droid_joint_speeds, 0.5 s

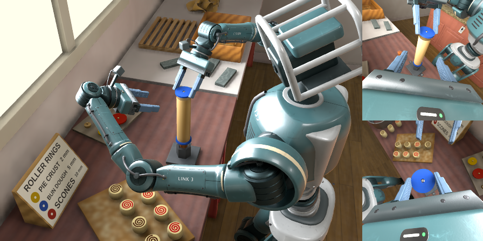R joints 86 56 -67 120 -74 69 -12, 409 -98 1150, 15 62 -77, 97 -23 1, 57. L joints 71 10 -42 56 116 -107 108, 485 -3 1146, -55 -72 -43, -79 61 1, 75. Torso joints 445. Base. Camera -38 861 1917, 33 -69 -65, -90 -43 0

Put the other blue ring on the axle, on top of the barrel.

[0.09, -0.12, -0.06, -0.07, -0.04, 0.19, 0.10, 0.58, 0.00, 0.00, 0.00, 0.00, 0.00, 0.00, 0.00, 0.32, 0.000, 0.000, 0.000, 0.000]
